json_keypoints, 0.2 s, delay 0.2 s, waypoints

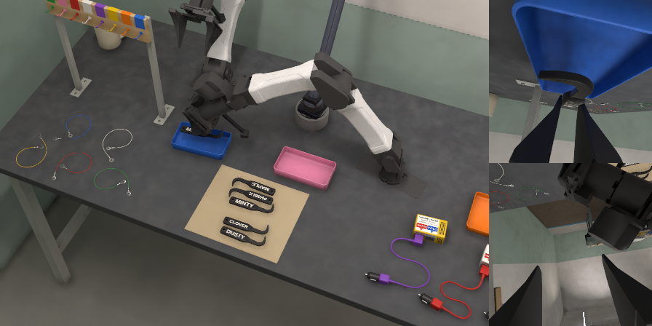R 202 -267 310, 81 18 -55, -23 97 -1, 75. L 268 -229 56, 20 -70 -69, 96 28 0, 21. Camera 1265 667 1590, -50 -36 -79, -57 82 -2
{"right": {"points": [104.5, -288.9, 375.9, 212.8, -313.4, 310.1, 191.4, -220.8, 308.9]}, "left": {"points": [243.5, -145.6, 138.3, 287.6, -223.5, 55.8, 248.5, -234.8, 55.7]}}

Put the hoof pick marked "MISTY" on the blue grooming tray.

{"right": {"points": [104.8, -288.5, 376.5, 212.1, -313.9, 309.3, 191.2, -221.2, 308.2]}, "left": {"points": [246.5, -149.5, 128.2, 285.7, -229.1, 45.9, 256.1, -237.4, 45.6]}}
